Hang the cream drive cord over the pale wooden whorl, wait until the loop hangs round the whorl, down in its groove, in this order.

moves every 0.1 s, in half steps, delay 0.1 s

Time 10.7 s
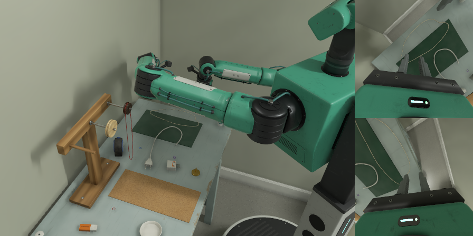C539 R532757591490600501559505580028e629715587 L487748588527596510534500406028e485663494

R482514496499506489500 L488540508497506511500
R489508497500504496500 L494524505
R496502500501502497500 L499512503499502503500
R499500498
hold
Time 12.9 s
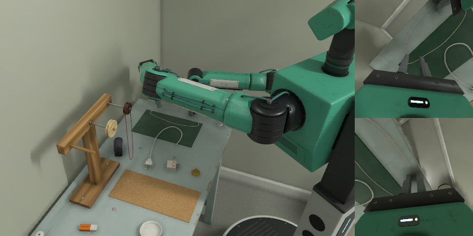C539 R527772591500600500563500578015e620715581 L484758590520598506530500404028e489669501

hold
R502504499500500500497
L503498501
R503504501500500500497
hold
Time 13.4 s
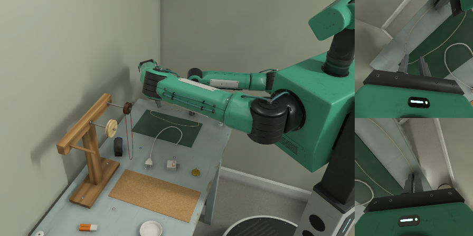C539 R526772591500600500563500578000e619715580 L484758590520598506530500404028e489669501

hold
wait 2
R503496501501500502500
R503488501502500504500 L503500501
R500484500507500510500 L507502505500500504500
R500486500513500516500e525516505 L511504508499500507500
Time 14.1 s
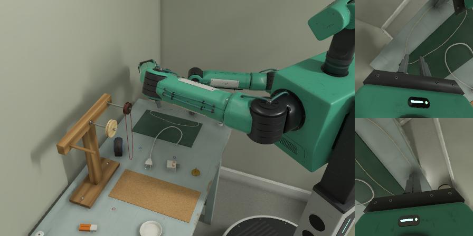C539 R526771591498600501563500578000e620715581 L484759591520598506530500404028e489669501

R501490502517500520500e534524505 L514506513498502510500
R499492503520500526500 L513510516497502511500
R497494504521500527500 L514512518497502511500
R497494504523500527500 L514512518497502511500
R497494504523500527500 L513512516497502511500
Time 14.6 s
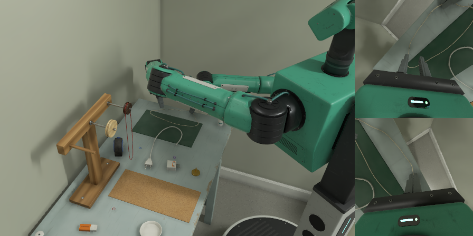C539 R525769592476595519563500578000e630721584 L487762595511599503528500404028e494670507

R496494502521500527500e536508513 L513512516497502511500
R497496504520500526500e532498518 L514514515497502511500
R497494504518500522500 L512516514498502510500
R498496501510498515500e515498508 L510514511499502507500
R499498498505498509500 L506510504498502505500
